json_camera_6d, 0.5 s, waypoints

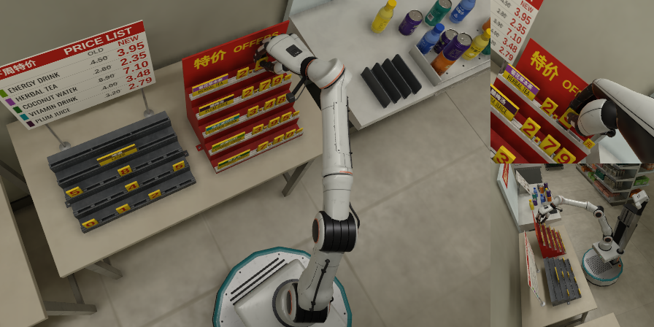R 66 -321 1284, -33 5 94, -53 -83 -14, 0, tips 26 76 170, 32 97 182, 5 91 182, -13 47 96, -28 47 89. Base. Camera 1353, 9 -36 -93
{"arm": {"position": [0.066, -0.321, 1.284], "rotation": [-0.779, 0.552, -0.298, -0.535, -0.833, -0.143], "gripper": 0.000, "thumb": [0.026, 0.076, 0.170], "index": [0.032, 0.097, 0.182], "middle": [0.005, 0.091, 0.182], "ring": [-0.013, 0.047, 0.096], "little": [-0.028, 0.047, 0.089]}, "base": [0.000, 0.000, 0.000]}

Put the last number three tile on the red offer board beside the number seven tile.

{"arm": {"position": [0.062, -0.320, 1.293], "rotation": [-0.779, 0.550, -0.301, -0.538, -0.833, -0.130], "gripper": 0.000, "thumb": [0.025, 0.086, 0.165], "index": [0.031, 0.089, 0.181], "middle": [0.005, 0.084, 0.179], "ring": [-0.013, 0.046, 0.095], "little": [-0.027, 0.048, 0.089]}, "base": [0.000, 0.000, 0.000]}
